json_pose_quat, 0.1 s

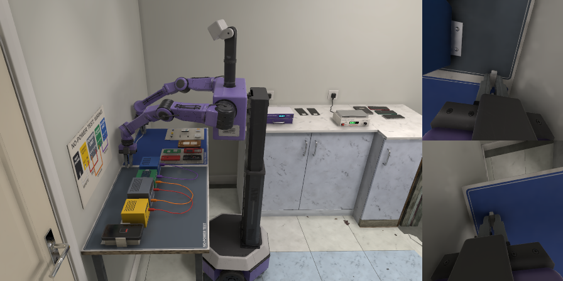R 660 -337 15, 3 -17 -98, -100 -10 -1, 12. L 624 106 15, 2 18 -98, 100 8 3, 15. Base. Camera 33 1558 944, 7 -89 -46, -100 -7 0
{"right": {"position": [0.660, -0.337, 0.015], "rotation": [0.054, 0.737, -0.670, 0.070], "gripper": 0.012}, "left": {"position": [0.624, 0.106, 0.015], "rotation": [0.055, -0.676, -0.732, -0.071], "gripper": 0.015}, "base": [0.000, 0.000, 0.000]}

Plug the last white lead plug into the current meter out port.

{"right": {"position": [0.661, -0.337, 0.014], "gripper": 0.000}, "left": {"position": [0.623, 0.105, 0.015], "gripper": 0.000}}
